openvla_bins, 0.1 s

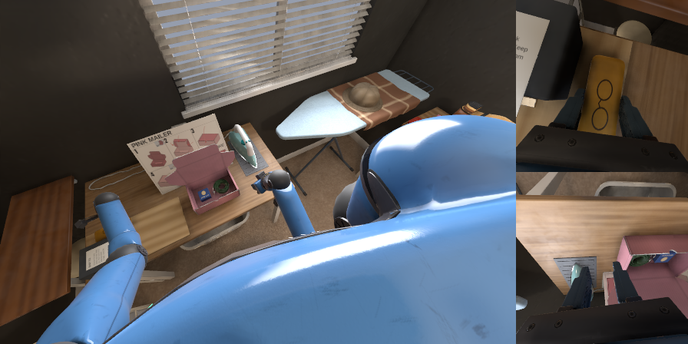R 0 54 792, -32 12 94, -77 55 -33, 36. L -681 265 803, -43 67 61, -52 -73 44, 56. Base. Camera 861, 0 -52 -86

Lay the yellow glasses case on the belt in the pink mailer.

128 128 128 128 128 128 98 128 123 121 128 128 128 125 128 128 128
